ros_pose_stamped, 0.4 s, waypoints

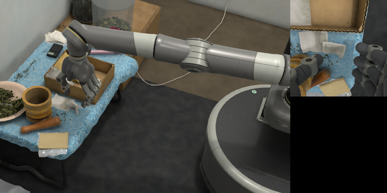R 240 -764 94, 0 -3 -100, 0 100 -3, 61, tips 0 -43 176, 30 41 178, 0 41 178, -30 42 178. Camera 1364 -131 1372, -67 -22 -71, -38 92 7
pose: {position: {x: 0.2403, y: -0.7645, z: 0.0939}, orientation: {x: -0.002, y: 1.000, z: -0.017, w: 0.000}}
gripper: {position: 0.0612}
thumb: {thumb_x: 0.0000, thumb_y: -0.0433, thumb_z: 0.1757}
index: {index_x: 0.0303, index_y: 0.0415, index_z: 0.1781}
middle: {middle_x: 0.0000, middle_y: 0.0412, middle_z: 0.1780}
ring: {ring_x: -0.0303, ring_y: 0.0417, ring_z: 0.1780}

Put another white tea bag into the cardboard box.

pose: {position: {x: 0.2371, y: -0.7550, z: 0.0925}, orientation: {x: 0.001, y: 1.000, z: 0.000, w: -0.002}}
gripper: {position: 0.0617}
thumb: {thumb_x: 0.0000, thumb_y: -0.0436, thumb_z: 0.1756}
index: {index_x: 0.0303, index_y: 0.0420, index_z: 0.1781}
middle: {middle_x: 0.0000, middle_y: 0.0421, middle_z: 0.1779}
ring: {ring_x: -0.0303, ring_y: 0.0419, ring_z: 0.1779}
